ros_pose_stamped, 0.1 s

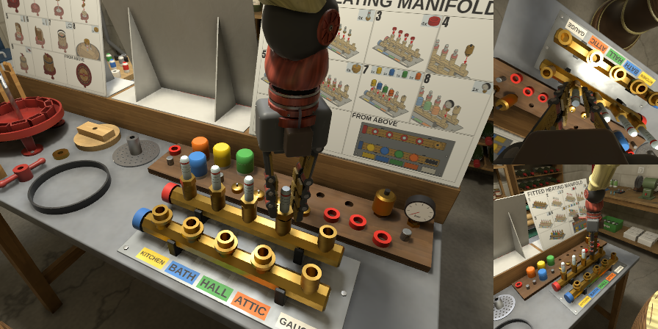R 459 -311 961, 0 0 -100, -32 95 0, 25. Base. Camera 86 -332 1322, 78 17 -60, 21 -98 -2
pose: {position: {x: 0.4593, y: -0.3112, z: 0.9610}, orientation: {x: -0.161, y: 0.987, z: 0.001, w: 0.000}}
gripper: {position: 0.0251}
base: {forward: 0.0000, left: 0.0000, turn_left: 0.000}

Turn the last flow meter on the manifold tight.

pose: {position: {x: 0.4583, y: -0.3113, z: 0.9612}, orientation: {x: -0.065, y: 0.998, z: 0.001, w: 0.000}}
gripper: {position: 0.0363}
